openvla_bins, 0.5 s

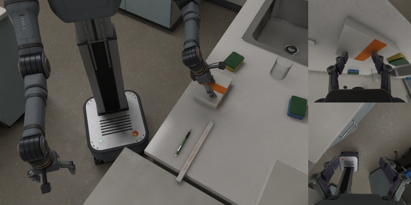R -338 253 1001, 0 55 83, -97 19 -13, 106. L 256 -63 1265, 49 49 72, 3 -84 55, 70. Camera 1079, 0 -55 -83

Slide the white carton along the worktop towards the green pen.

128 128 128 128 128 128 255 79 153 112 128 116 136 166
